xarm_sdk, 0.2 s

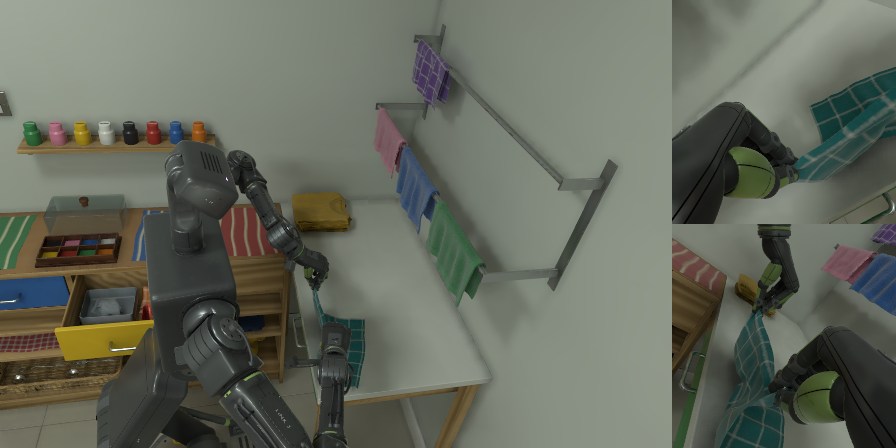R 358 -51 307, 20 45 -87, 33 80 49, 0, tips 12 43 124, 21 50 125, 3 49 127, -12 47 121, -27 49 110. L 390 167 305, 4 -1 -100, -98 18 -4, 0, tips 15 -41 125, 21 -51 126, 4 -46 125, -13 -47 122, -27 -49 109. Base. Camera -15 -852 1383, 32 73 -60, 94 -33 10
right.set_servo_cartesian([357.8, -50.8, 307.2, 150.4, 0.5, 157.3])
right.set_gripper_position(0)
right.move_thumb(12.4, 43.2, 123.9)
right.move_index(20.9, 49.9, 125.3)
right.move_middle(3.0, 48.9, 126.6)
right.move_ring(-12.1, 47.3, 121.1)
right.move_little(-27.1, 49.3, 109.6)
left.set_servo_cartesian([390.0, 166.9, 304.5, -177.7, -0.2, -100.5])
left.set_gripper_position(0)
left.move_thumb(14.7, -41.3, 125.0)
left.move_index(21.1, -51.1, 125.8)
left.move_middle(3.7, -46.0, 124.8)
left.move_ring(-12.5, -46.9, 121.8)
left.move_little(-27.5, -48.9, 109.5)
base.move(0.0, 0.0, 0.0)

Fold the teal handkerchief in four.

right.set_servo_cartesian([355.0, -50.4, 302.8, 149.9, 0.6, 157.4])
right.move_thumb(17.6, 64.8, 114.5)
right.move_index(19.6, 37.1, 119.6)
right.move_middle(4.6, 41.0, 122.6)
right.move_ring(-12.1, 47.2, 121.1)
left.set_servo_cartesian([386.9, 167.6, 301.0, -178.1, -0.3, -100.5])
left.move_thumb(18.0, -65.6, 114.7)
left.move_index(19.5, -36.6, 120.1)
left.move_middle(4.5, -41.1, 122.2)
left.move_ring(-12.5, -47.6, 121.8)
left.move_little(-27.4, -49.7, 109.5)
